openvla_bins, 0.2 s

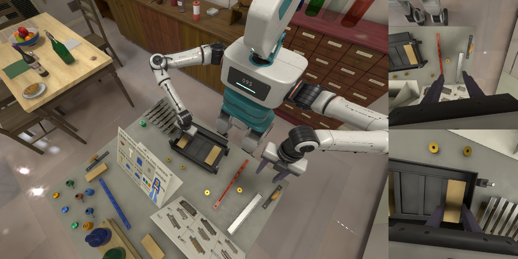R -50 51 1041, -2 44 90, -84 -50 23, 49. L 294 185 658, -4 61 79, 84 45 -31, 58. Base. Camera 986, -5 -51 -86

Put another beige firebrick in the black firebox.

128 130 131 121 133 126 77 128 128 128 128 128 128 115 128 128 128
